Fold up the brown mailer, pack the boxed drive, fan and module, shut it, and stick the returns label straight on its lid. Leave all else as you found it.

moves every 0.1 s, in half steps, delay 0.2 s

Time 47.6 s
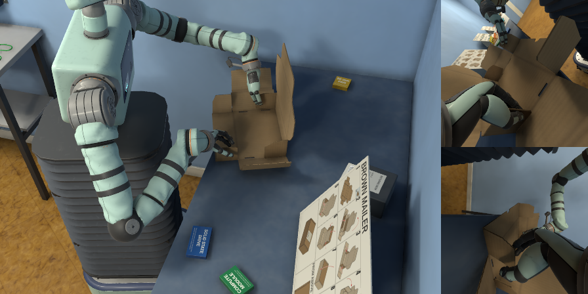C545 R494780528571570503496500600033t513516605i518562605m503562605e426763445 L520786591525597501496500600000t511468603i516459604m504458604e451748654

hold
Rt500504500i500499500m500498500
Rt500506500i500496500m500496500
Rm500496500
Rt500505500m500496500
Rt500504500i500497500m500496500
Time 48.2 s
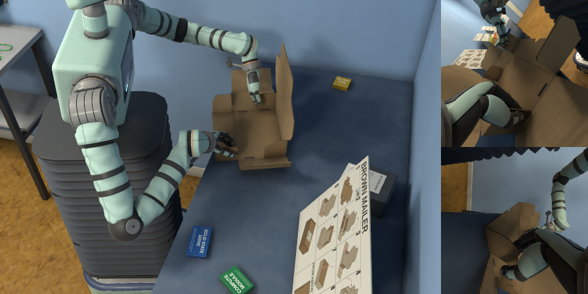C545 R495781528571571503496500600029t513519605i518561605m504561605e426763446 L520787591525597501496500600000t511468603i516459604m504458604e451748654

Rt500504500i500497500m500496500
Rt500504500i500497500m500496500
Rt500504500i500497500m500496500
Rt500504500i500497500m500496500
Rt500504500i500497500m500496500 Lt509472485i500512494
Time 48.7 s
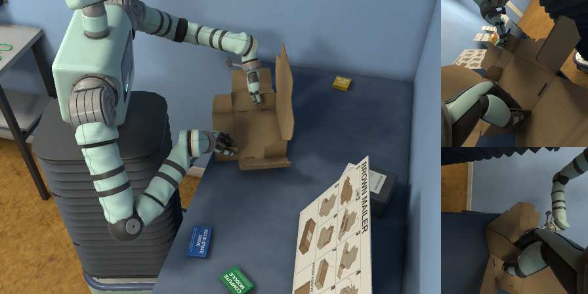C545 R495781528571571503496500600016t513526605i518555605m504554605e426763446 L520787591525597501496500600000t511468603i516459604m504458604e451748654

Rt500505500i500497500m500495500
Rt500505500i500497500m500495500
Rt500505500i500496500m500495500
Rt500505500m500495500
Rt500504500i500496500m500495500
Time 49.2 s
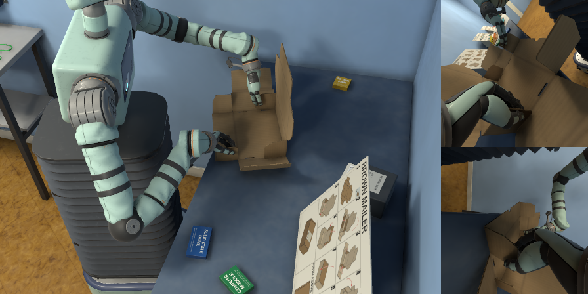C545 R495781528571571503496500600005t513532605i518551605m504547605e426763446 L520787591525597501496500600000t512468604i520459604m504458604e451748654

Rt500500499i500496501m500500499 Lt509472484i496513493
R499498502i500496500m500501499
Ri500495500
Rt500509497i500496498m500497499
Rt502521492i499490495m500493497
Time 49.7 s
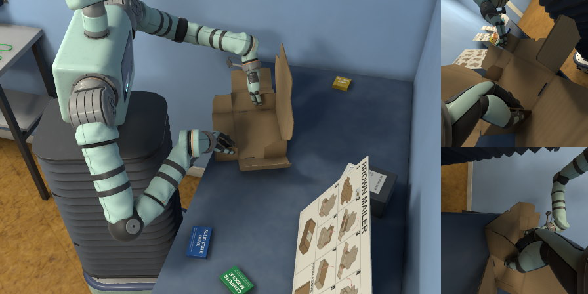C545 R495781528571571503496500600001t513532605i518547606m503546605e426763446 L520787591525597501496500600000t513468603i519459604m504458605e451748654

Rt503531485i498484491m501490495
Rt504531484i498481490m501490495
Rt503529484
Rm500489495
hold
hold
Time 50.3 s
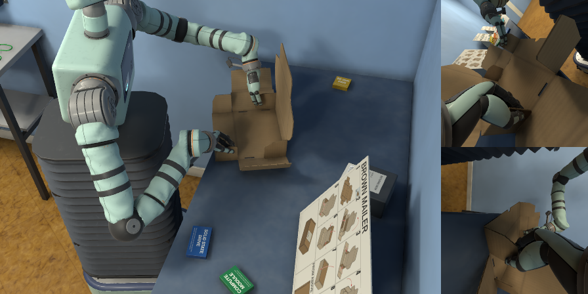C545 R495781528571571503496500600000t514536604i519546605m505545605e426763446 L520787591525597501496500600000t513468603i519459604m504458605e451748654

hold
R504500505499500514500
R510500510497500530500t503529484m497488493
R514500508498500536500
R518500503498500536500
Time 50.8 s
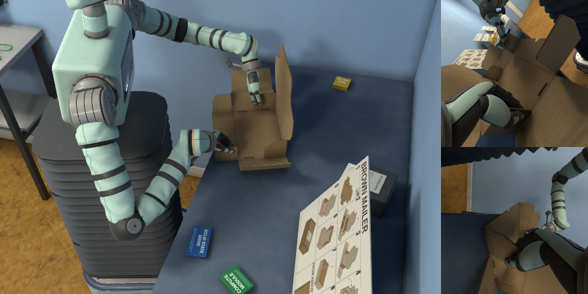C545 R495781528568573503496499600000t514535604i518545605m507545605e428762446 L520787591525597501496500600000t513468603i519459604m504458605e451748654

R522498501498500536500t506529484m502489494
R522500501498500536500
R522502501498500536500e553474512
R523504500498500536500
R524506501498500536500
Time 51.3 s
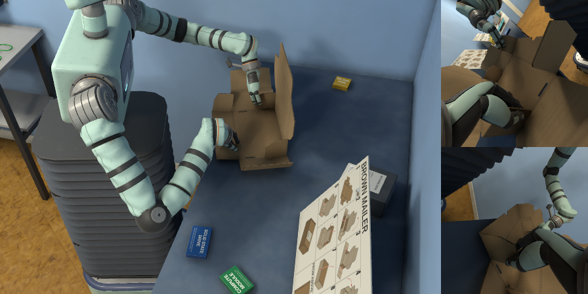C545 R498780529543590502496500600000t512535604i518544605m502544604e446755447 L520787591525597501496500600000t513468603i519459604m504458605e451748654

R524508501498500536500
R522508501498502536500
R523512500497502538500
R526516499497500538500
R527520500499500534500t504530484m501490496
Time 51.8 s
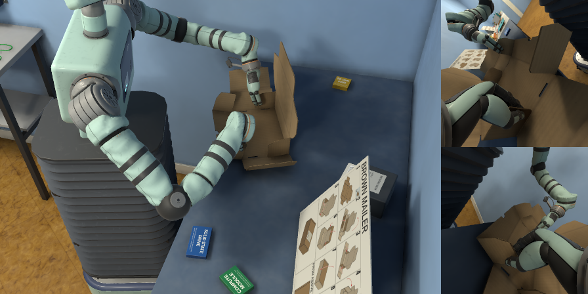C545 R503780530511599501495500600000t513535604i518544605m503545604e459747451 L520787591525597501496500600000t514468603i519458604m504459604e451748654

R529532502
R529542502498502499500
R523550500499502482500
R514552498500500473500 L498502499500500500500
R504536498500500480500 L497504500501500488500
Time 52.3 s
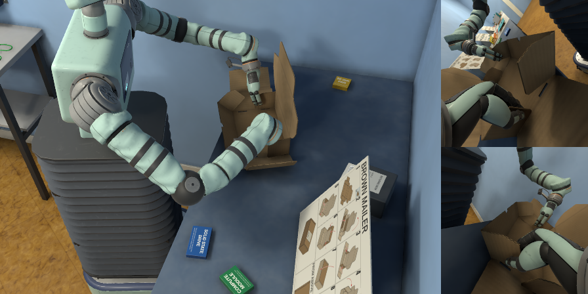C545 R511784530487599500496500600000t513534605i518543604m503544604e467744458 L520787591525597501496500600000t514468603i519458604m504459604e451748654

L494504501502500474500
L493504500501500468500e454532498
L493506500501500468500
L494506501501500468500
L494506498502500467500
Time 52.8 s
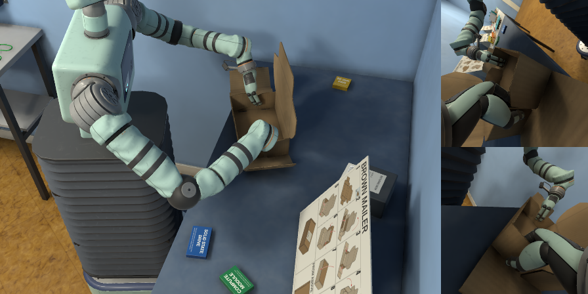C545 R514790530500600500496500600000t512535604i518544604m502544605e464748458 L520787591540592501496500600000t514468603i519458605m504458605e444752654

L494506498502498467500
R497506498 L494506501502500467500t508473485i498515492m501513492
L494506501501500466500
L496506499501500468500
L496504499502500481500i500514493
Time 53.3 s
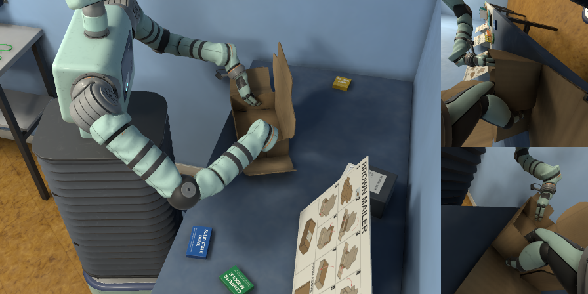C545 R514790530500600500496500600000t512535604i518544604m502544605e464748458 L519787591566575503496500600000t514467603i518458605m504458605e431759653

hold
hold
R500498500500500500500 Lt506473486i501513494m502514491
hold
hold
